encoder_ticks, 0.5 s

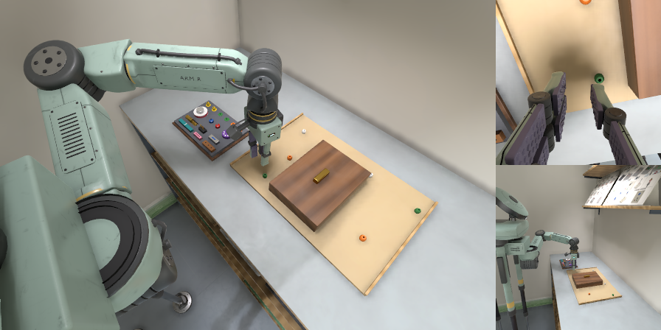R joints -86 108 80 126 -110 -87 -32, 579 127 76, 0 1 -100, -16 -99 -1, 25. Torso joints 593. Base. Camera 330 -181 587, 32 48 -81, 81 -59 -3
1071,3278,2963,3481,799,1058,1686,25,593,0,0,2048

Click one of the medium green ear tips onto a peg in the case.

1104,3274,2975,3505,807,1075,1626,25,593,0,0,2048
